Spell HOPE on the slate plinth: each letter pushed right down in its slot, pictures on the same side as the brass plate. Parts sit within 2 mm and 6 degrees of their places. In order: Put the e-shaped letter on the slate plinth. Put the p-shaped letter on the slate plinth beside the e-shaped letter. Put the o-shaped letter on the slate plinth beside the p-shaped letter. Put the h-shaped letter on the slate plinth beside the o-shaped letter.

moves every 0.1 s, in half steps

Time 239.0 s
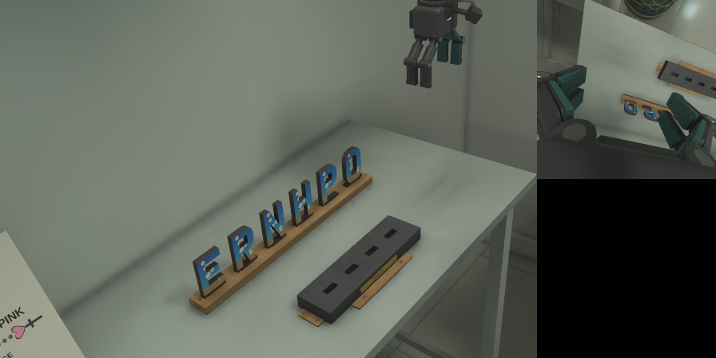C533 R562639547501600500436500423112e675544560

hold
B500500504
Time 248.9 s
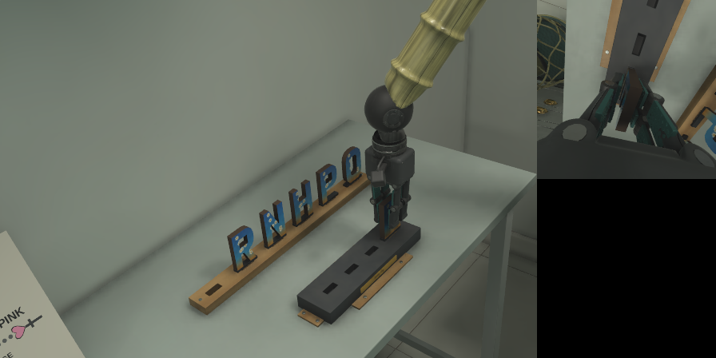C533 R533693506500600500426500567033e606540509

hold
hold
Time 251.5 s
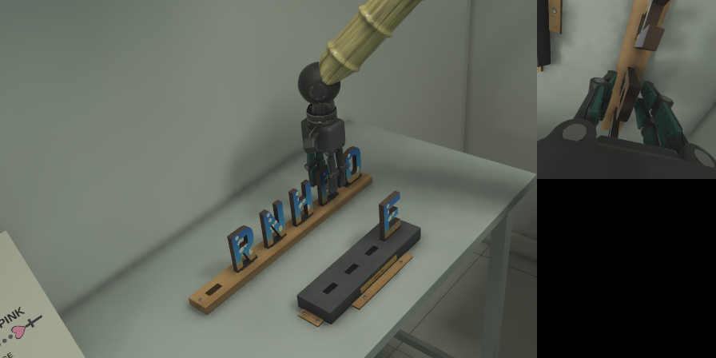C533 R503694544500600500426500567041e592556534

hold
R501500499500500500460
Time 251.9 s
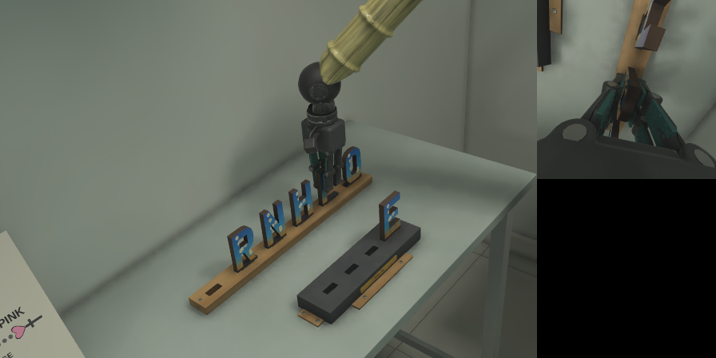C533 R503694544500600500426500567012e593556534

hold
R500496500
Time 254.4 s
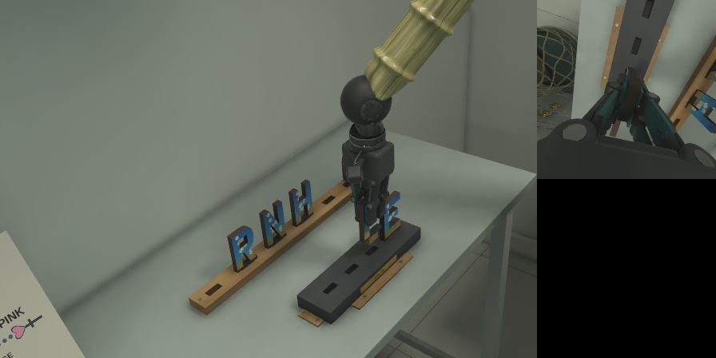C533 R521682494500600500426500567011e606539501

R500532500
R501524501
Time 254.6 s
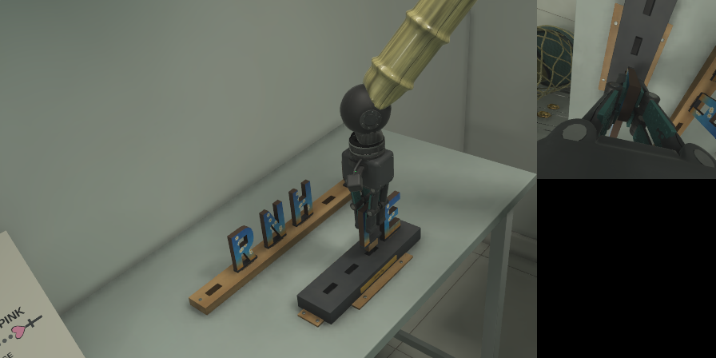C533 R521686494500600500426500567011e603540501

R501520501
R500518500
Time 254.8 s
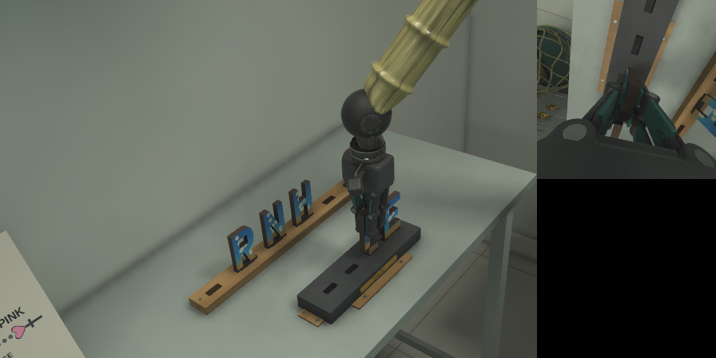C533 R521688494500600500426500567011e602541501

R500520497e488510505
R501520499
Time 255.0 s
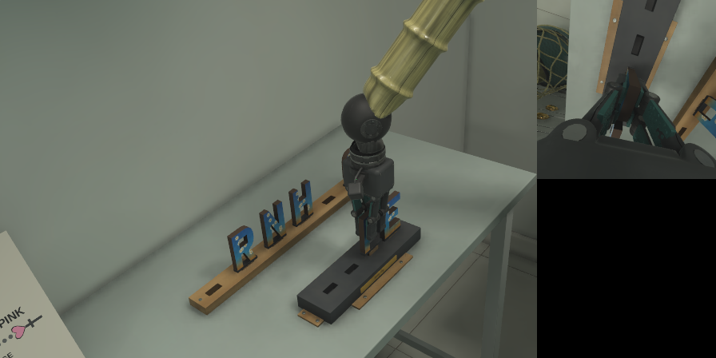C533 R521690494500600500426500567011e601542501

R500516500
R500508500
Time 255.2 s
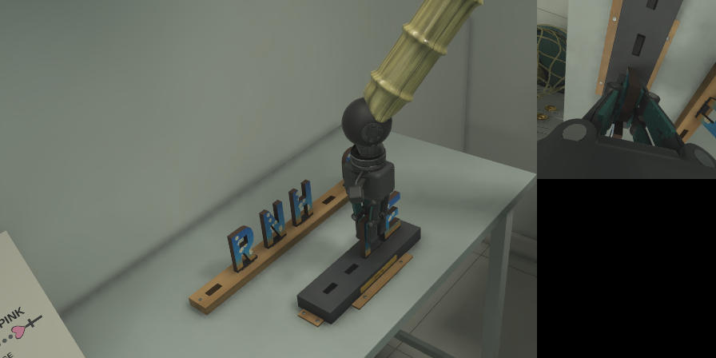C533 R522691494500600500426500567012e600543501

hold
hold
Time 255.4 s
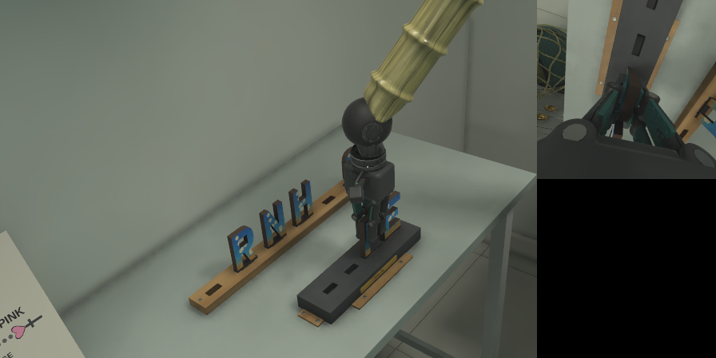C533 R522691494500600500426500567011e600543501

R500508500499500499528
hold
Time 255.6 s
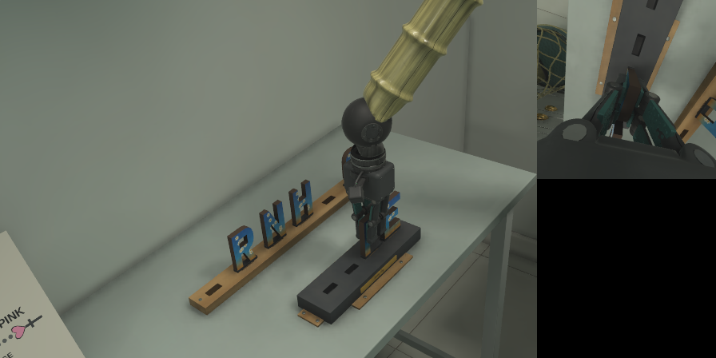C533 R522692494500600500426500567013e600543502

hold
hold
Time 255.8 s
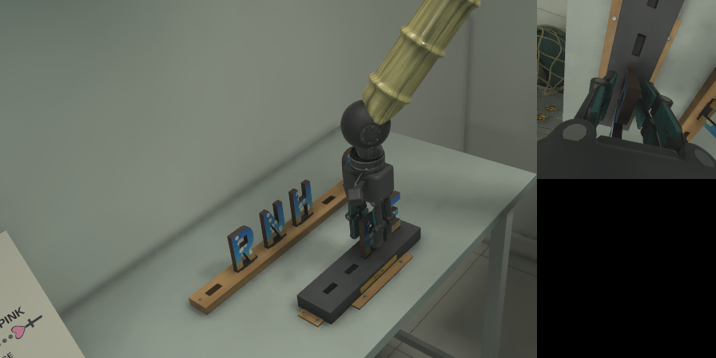C533 R521693494501600500426501567040e599544502

hold
hold
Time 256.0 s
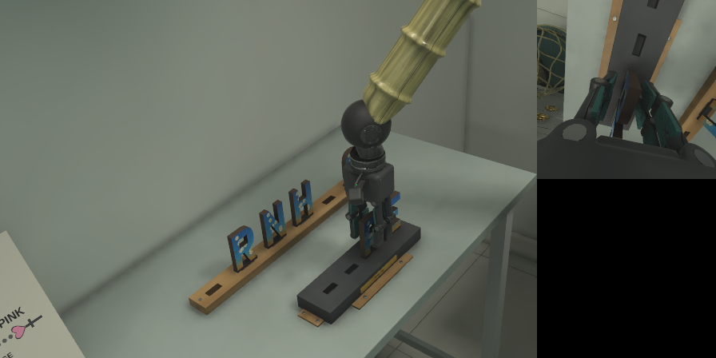C533 R522692494501600500426501567040e599543502

R499488499
R500468500
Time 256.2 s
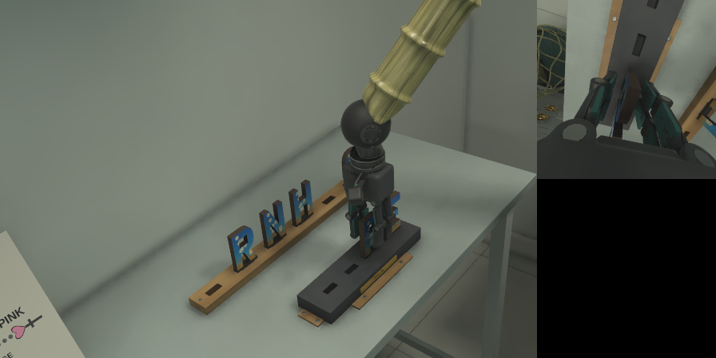C533 R521692494501600500426501567040e600543502

R501442501
R501424504e548470503
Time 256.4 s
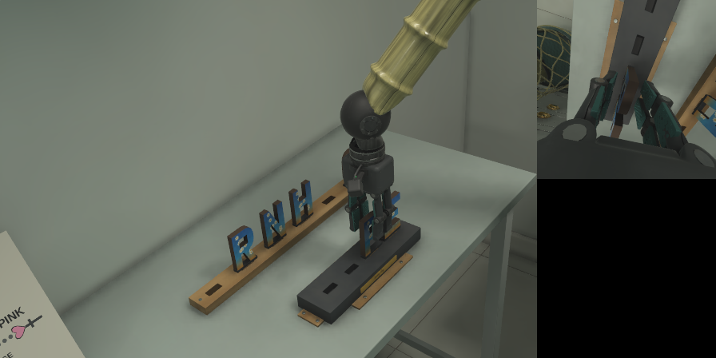C533 R521686494501600500426501567040e603541502

R499426523e544474517
R497446554e535484536
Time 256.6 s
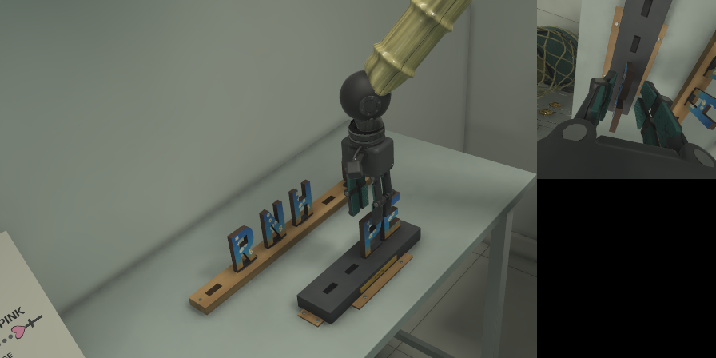C533 R522678496500600500426501567040e609538503

R496470586e520494552
R496490605e510504563
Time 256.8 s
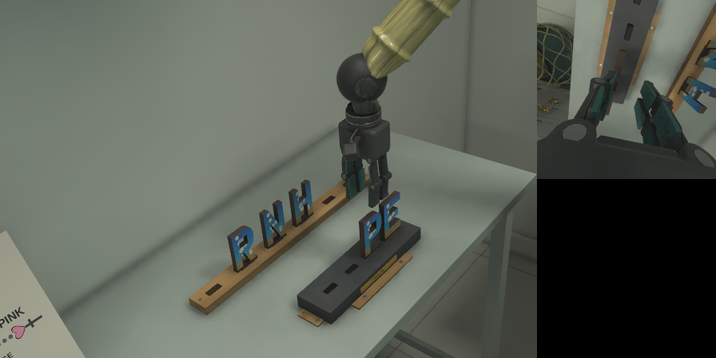C533 R521674504500600499426501567040e611537509

R495500612e505510565
R496502613e502512565
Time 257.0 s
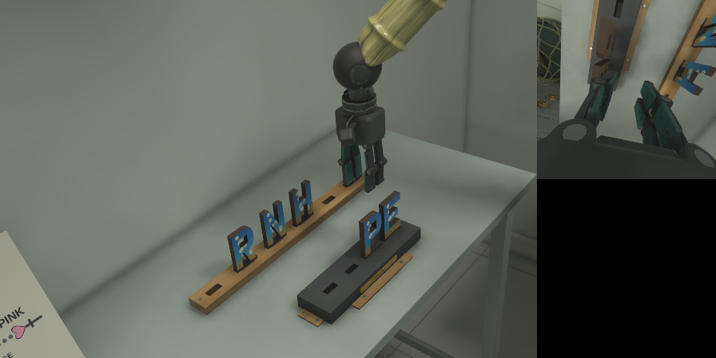C533 R520674516501600499426501567040e611538516

R496502613503500500500e503512564
R496502613e505516563
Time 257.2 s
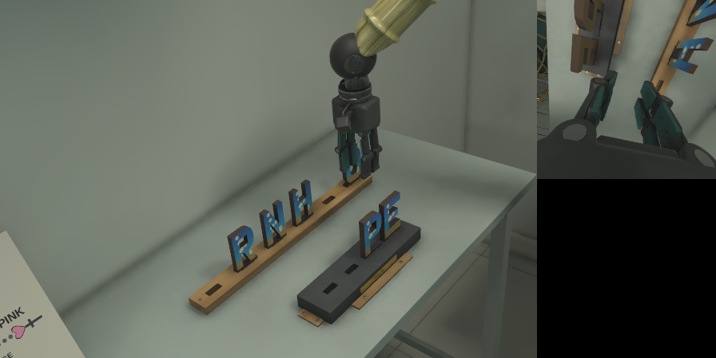C533 R520674529501600499426501567040e612539524

R496504613e503518561
R496504613e503520561
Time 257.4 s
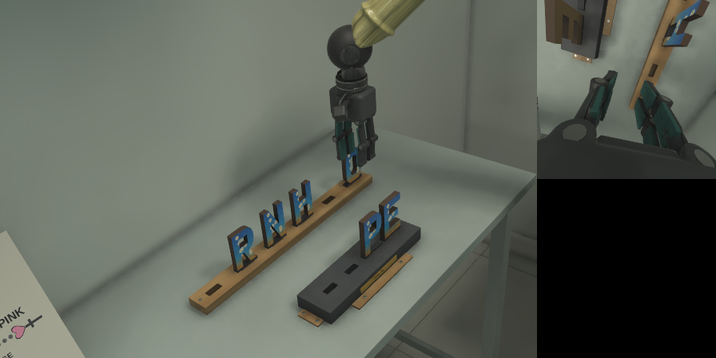C533 R519674541501600499426501567040e612541531

R496512605e499522557
R497526591e491526550
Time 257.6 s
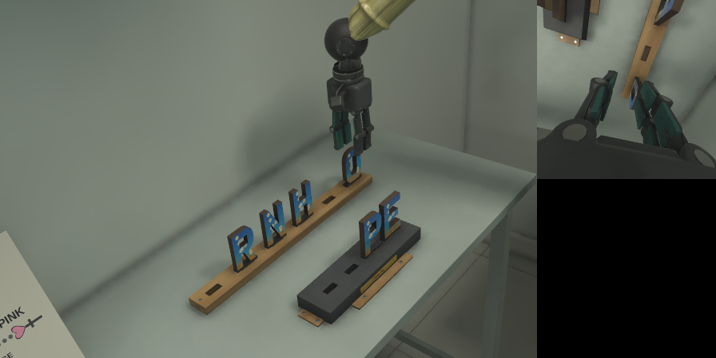C533 R519675553501600499426501567040e612544538

R498548564e478528538
R497570530e466530522
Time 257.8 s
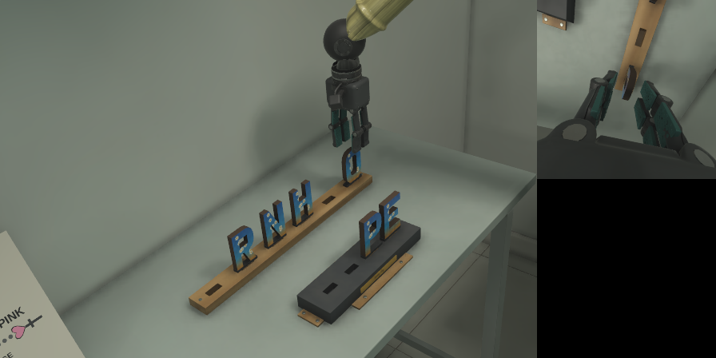C533 R518680560501600499426501567040e610547543

R500574506e463530509
R501562499e470524505
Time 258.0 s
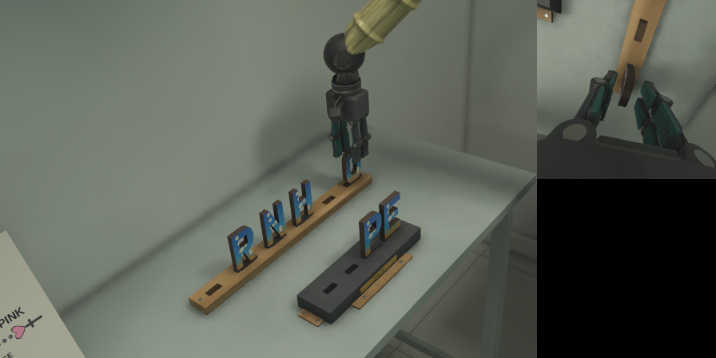C533 R518688561501600500426501567040e606551544

R501540499
R500516497
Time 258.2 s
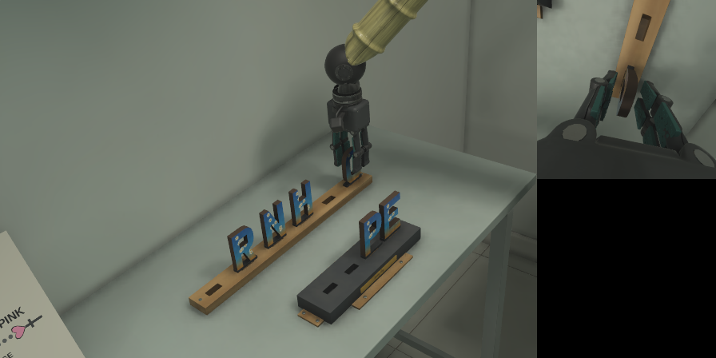C533 R518693562501600500426501567040e604553545

hold
hold
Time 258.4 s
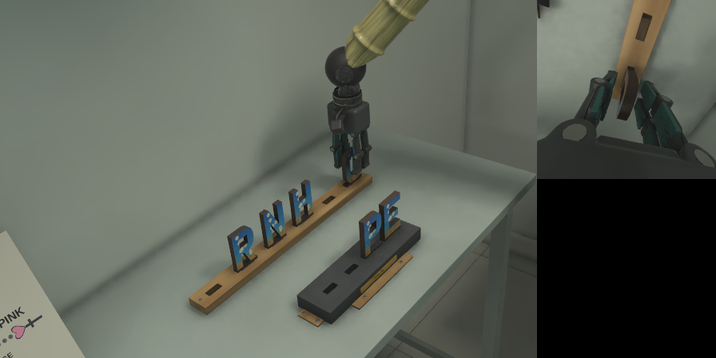C533 R518694561501600500426501567040e603553544

hold
hold
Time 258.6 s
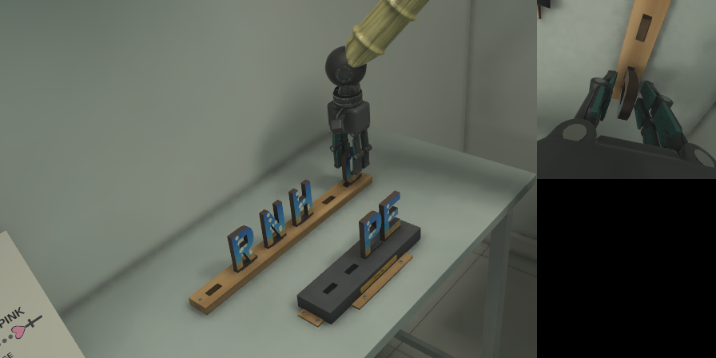C533 R518693561501600500426500567040e603553544

R499500499500500500460
hold
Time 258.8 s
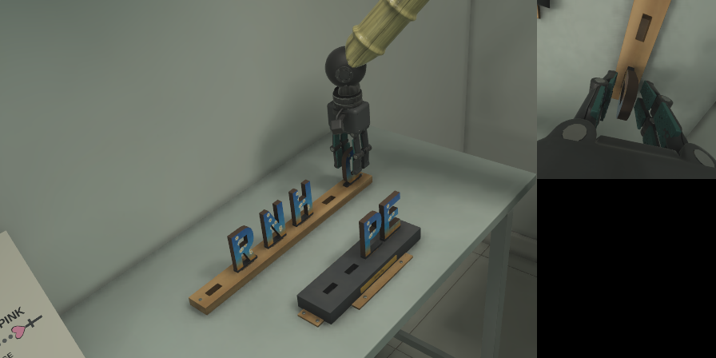C533 R518694561501600500426500567035e603553544

hold
R500500500
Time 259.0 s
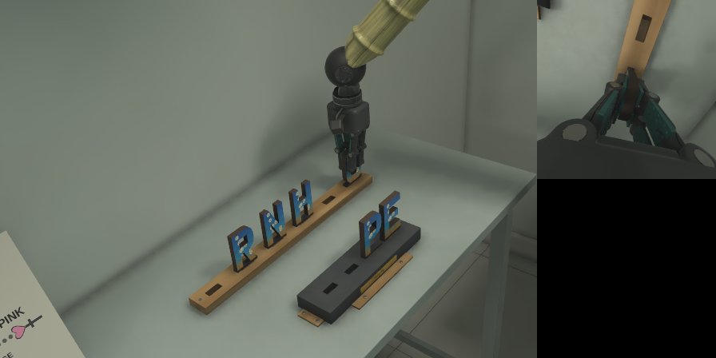C533 R518693561501600500426500567011e603553544

R500496500
R500480500
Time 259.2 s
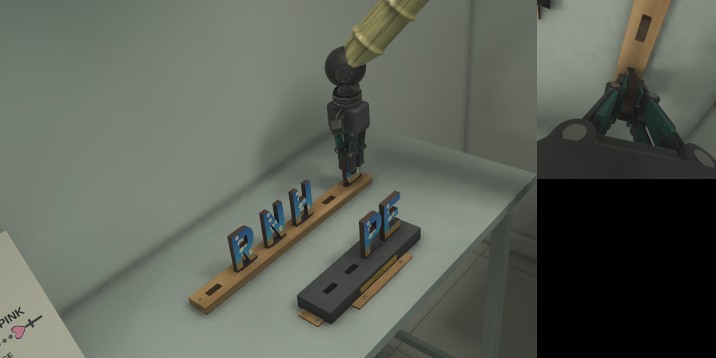C533 R518693561501600500426501567011e603553544

R500460500
R500438494
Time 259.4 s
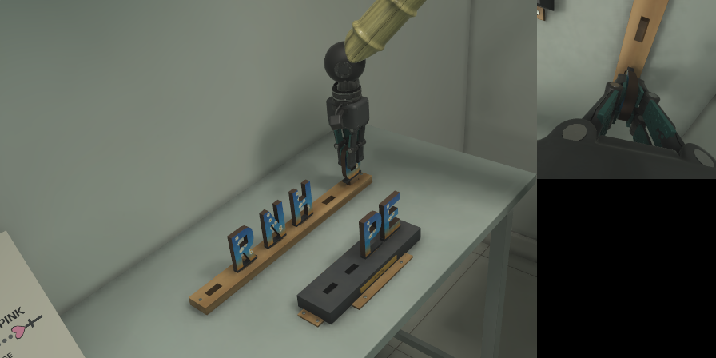C533 R518689561501600500426500567011e605551544

R497426484e534470484
R488436457e521474473
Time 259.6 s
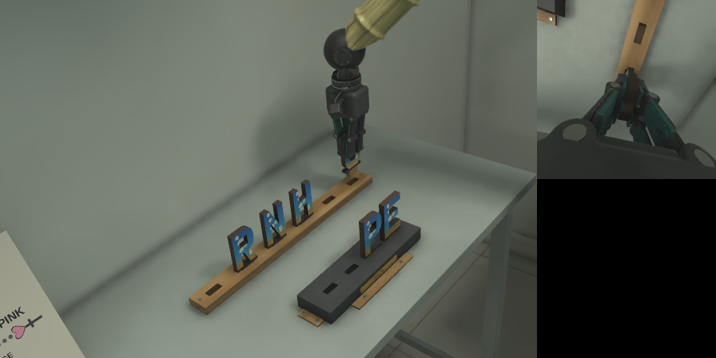C533 R518682560500600500426500567011e609548542

R483458430e503478458
R476480409e486486445
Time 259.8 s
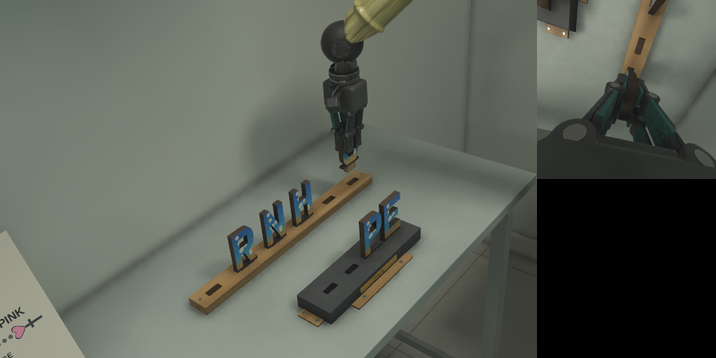C533 R516677553500600500426500567011e610545537

R474492398e480490441
R474498395e477494440
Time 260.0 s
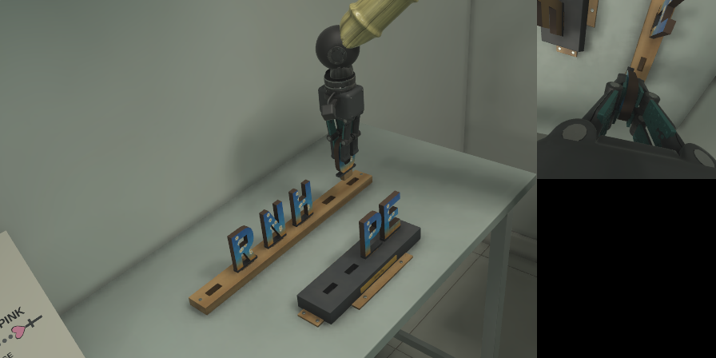C533 R513676542501600501426500567011e607544531

R474500395e475496442
R472500393e475498442
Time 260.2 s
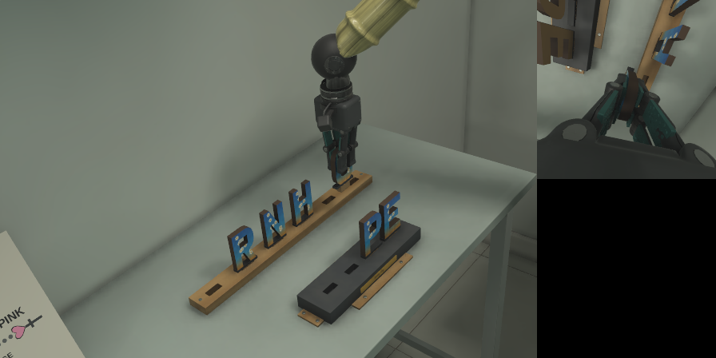C533 R511676531501600501426500567011e605544524

R473500391e477500440
R473500391e477502438
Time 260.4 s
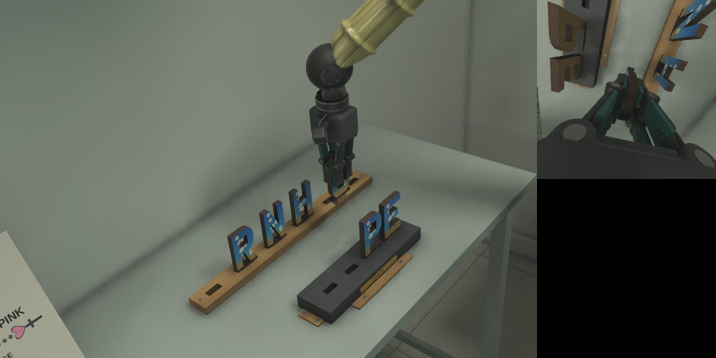C533 R508676519501600501426500567011e602544517

R474500392e478504439
R478500394e481504439
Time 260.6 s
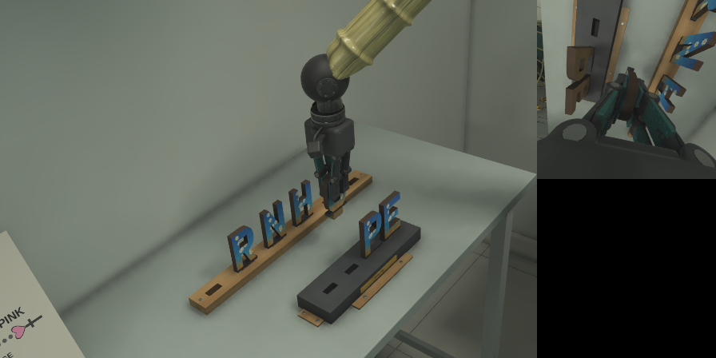C533 R505676507501600501426500567011e599544510

R487502394e487502440
R504504403e496496445
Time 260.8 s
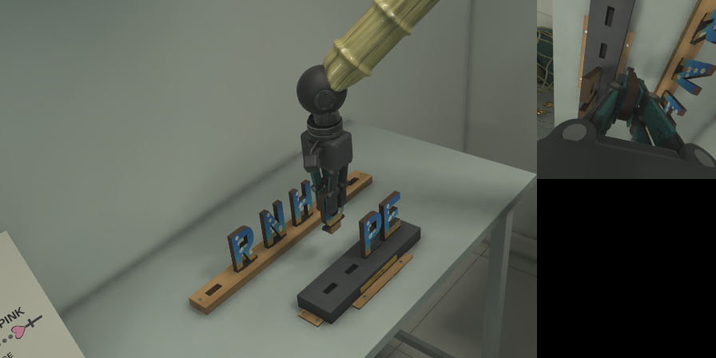C533 R504676496501600501426500567011e598544503

R521506415e506492452
R532508440e513490467
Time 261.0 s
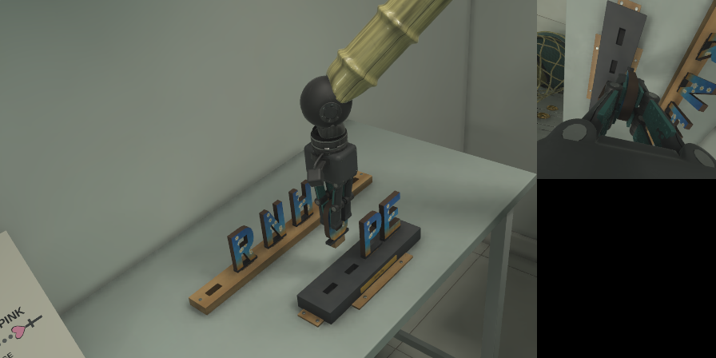C533 R506677486501600501426500567011e598544497

R535510464e515490481
R522506483
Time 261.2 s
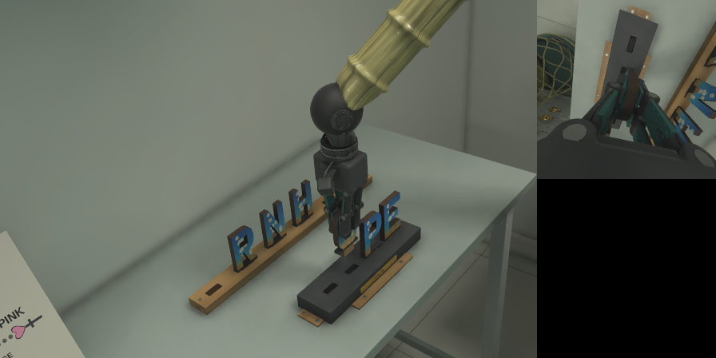C533 R510678482500600501426500567011e600542494

hold
hold
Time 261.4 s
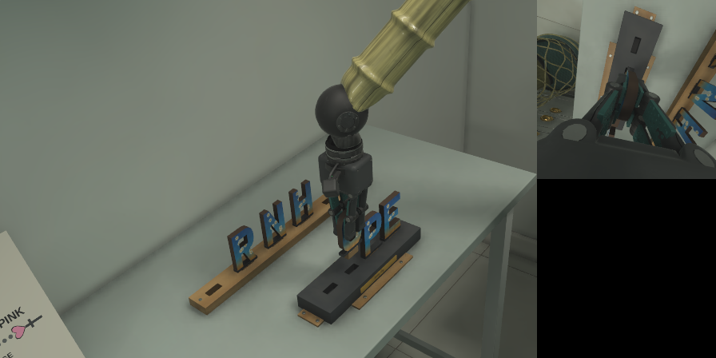C533 R511678482500600500426500567011e601542494

hold
R500516500
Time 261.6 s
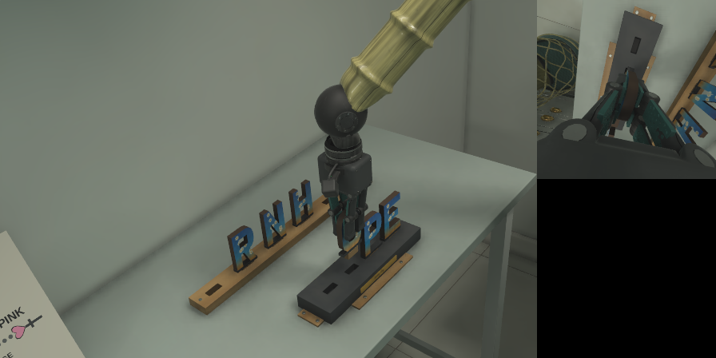C533 R510679482501600500426500567011e600542494

R500532500
R499538499
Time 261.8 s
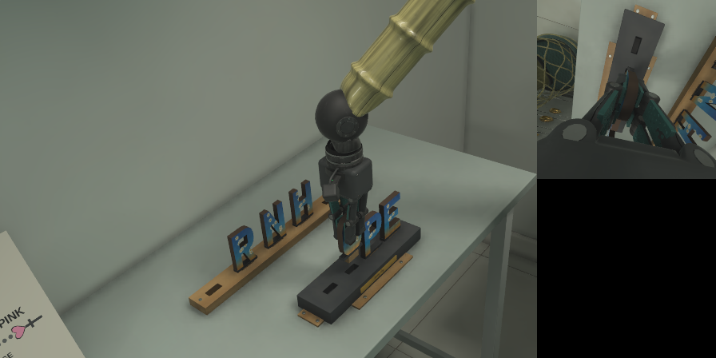C533 R510682482501600500426500567011e598544494

R499532499
R500524500
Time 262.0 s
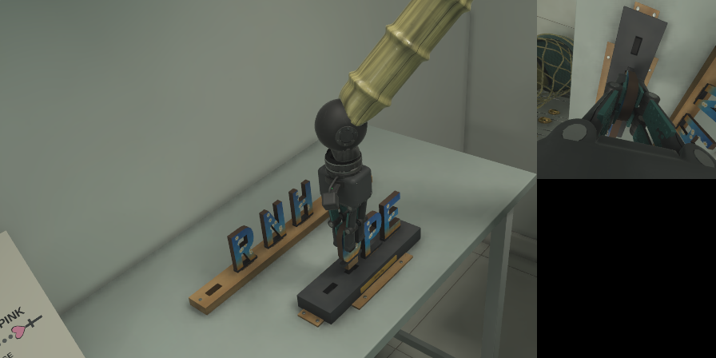C533 R510686481501600500426500567011e596545493

R501518501
R500518500
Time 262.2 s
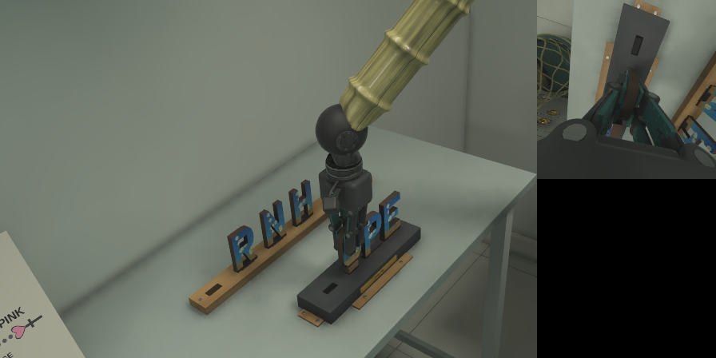C533 R510688482501600500426500567011e595546493

R501520499
R501520499e490508506
